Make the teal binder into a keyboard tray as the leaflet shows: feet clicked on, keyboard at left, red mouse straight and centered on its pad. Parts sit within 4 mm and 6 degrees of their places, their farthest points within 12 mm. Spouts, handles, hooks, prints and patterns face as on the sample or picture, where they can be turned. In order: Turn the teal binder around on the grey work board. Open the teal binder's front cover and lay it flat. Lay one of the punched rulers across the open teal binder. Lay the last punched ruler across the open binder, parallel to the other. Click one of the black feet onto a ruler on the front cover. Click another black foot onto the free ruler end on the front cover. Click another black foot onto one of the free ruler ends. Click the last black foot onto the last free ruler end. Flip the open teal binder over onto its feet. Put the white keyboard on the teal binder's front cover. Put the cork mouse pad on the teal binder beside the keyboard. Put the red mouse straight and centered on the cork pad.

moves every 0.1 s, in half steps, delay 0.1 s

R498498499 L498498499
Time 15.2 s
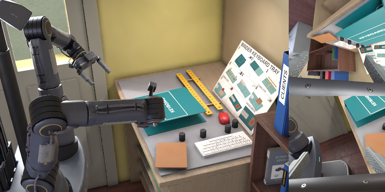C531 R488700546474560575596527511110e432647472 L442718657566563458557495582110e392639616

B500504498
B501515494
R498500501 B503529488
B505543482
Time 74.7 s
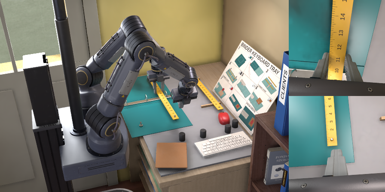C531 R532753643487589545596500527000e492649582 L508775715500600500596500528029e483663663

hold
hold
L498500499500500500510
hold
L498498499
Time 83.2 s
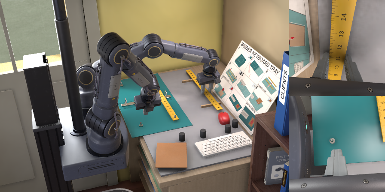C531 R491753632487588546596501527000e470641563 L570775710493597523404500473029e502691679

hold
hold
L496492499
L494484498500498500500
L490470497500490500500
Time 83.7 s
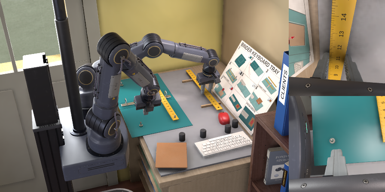C531 R491753632487588546596501527000e470641563 L570775710494597523404500473029e502690679

L483464495500482500500
L475464493500472500500e491478485
L469470492499466502500
L467476493500464500500
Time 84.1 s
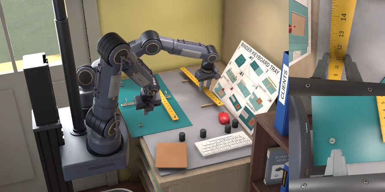C531 R491752632487588546596501527000e470641563 L566768709491597522408500461029e500685678

L464484495500464500500
L464488495500462500500
L464494495499462502500
L464498497499462502500
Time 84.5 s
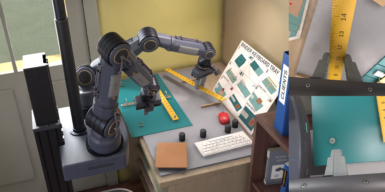C531 R491753632487588545596501527000e470641564 L559765708485597518422500437029e497680676

L463498499502464501500
L463498499502464501500
L464498497500462500500
L465498501500462500500
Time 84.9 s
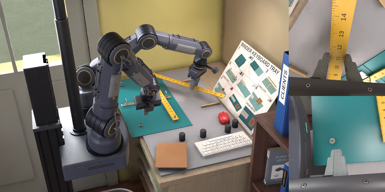C531 R491753632487588546596501527000e470641564 L552765707480597514442500418029e495677675

L463498501500462500500
L463498501500462500500
L462498503500464500500
L462498503499464502500e490488497
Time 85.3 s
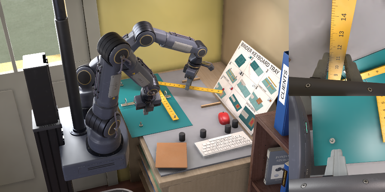C531 R491753632487588546596501527000e470641564 L545765707477597508468500405029e493673675

L460498502499464502500e491488496
L460498502500464500500e488486499
L460498504500462500500e485484502
L460498502500462500500e487484503
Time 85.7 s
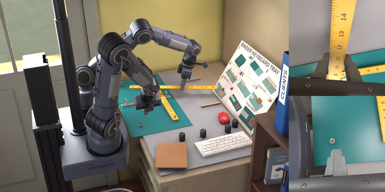C531 R491753632487588546596501527000e470641563 L536765708476597501495500400029e490670675

L460498504500462500500e487482501
L458498503500464500500
L458498503499464502500
L458498502499464502500
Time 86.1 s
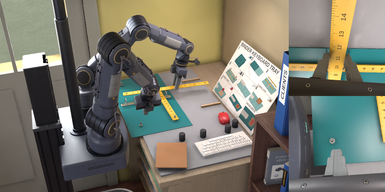C531 R491752632487588546596501527000e470641564 L528765709477597494523500403029e487665675

L456498501500462500500
L456498503500462500500
L456498503500462500500
L456498501500464500500
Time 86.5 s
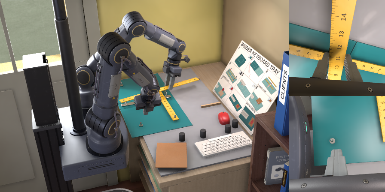C531 R491753632487588545596501527000e470641564 L520765709479597489546500411029e483661676

L455498499500464500500
L452498500499462502500e482486497
L454498501499462502500e483486495
L455500499500464500500e480484499
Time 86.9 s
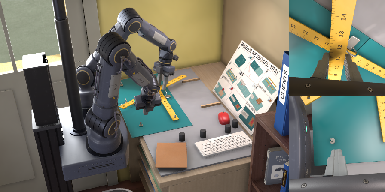C531 R491753632487588545596501527000e470641564 L510765710483597482571500430029e478657676

L455500499500464500500e477482500
L453498498500462500500e477484500
L455498497500464500500e478484498
L454498494500464500500
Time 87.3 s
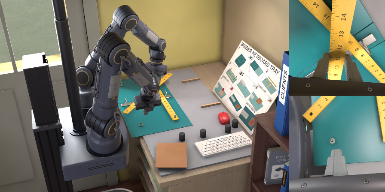C531 R491753632487588545596501527000e470641563 L502765710488597479586500449029e473654676

L454498494499462502500
L454498494499462502500
L454498494500462500500
L454498492500464500500
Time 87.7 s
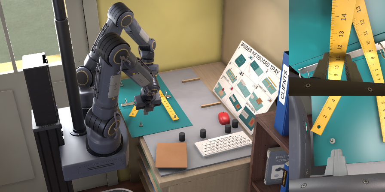C531 R491753632487588545596501527000e470641563 L491765709494597476598500479029e468650676

L457498491500464500500
L457500491500464500500e477488492
L459500489500464500500e480490491
L465498491499470502500
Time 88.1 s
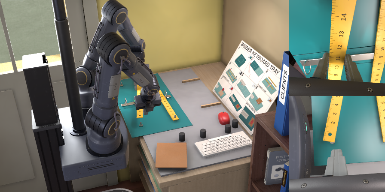C531 R491753632487588545596501527000e470641563 L482765707502597475600500506029e462647676

L473498493500478500500
L481500495500484500500
L487498495500488500500
L493498496
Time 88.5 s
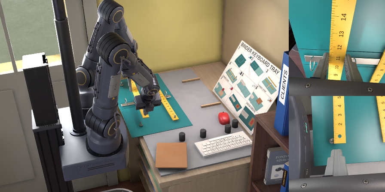C531 R491753632487588545596501527000e470641564 L476765706506597476597500524029e458645675

L496498499500498500500
hold
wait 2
L491500496
L483502494
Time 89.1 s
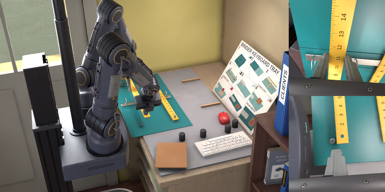C531 R491753632487588545596501527000e470641564 L475765705506597476596500527029e458645675

L470502490502498501500
L462504488
L466516487
L477526492
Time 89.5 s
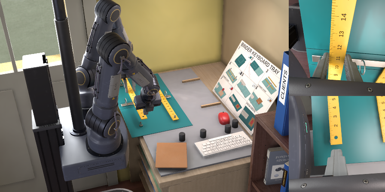C531 R491753632487588545596501527000e470641563 L470765704506597477596500528029e455644675

L488528497
L496524499
L498520499
L498520499
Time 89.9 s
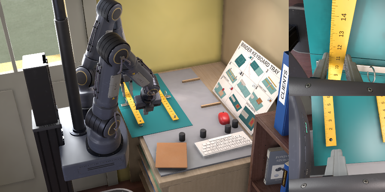C531 R491753632487588545596501527000e470641563 L467771703506597477596500528029e457645680

L499516498
L498514499
hold
L498502499
